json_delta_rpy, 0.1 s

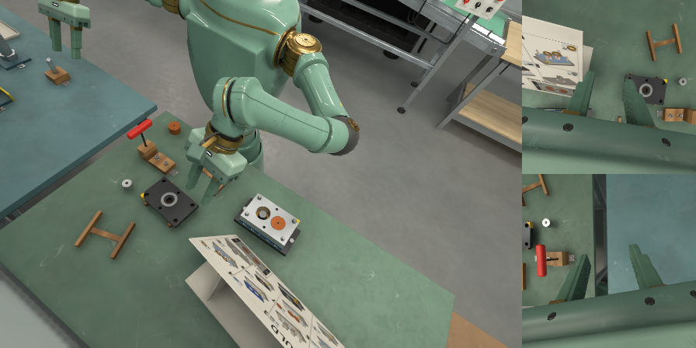R 465 -272 311, 46 8 -88, 18 -98 0, 51. L 582 288 311, 46 -8 -89, -17 -99 0, 37. Base. Camera 772 482 798, -52 -20 -83, -54 83 14

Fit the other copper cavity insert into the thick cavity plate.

{"left": {"position": {"x": -0.5, "y": -1.5, "z": -0.8}, "grip": 0.37}}
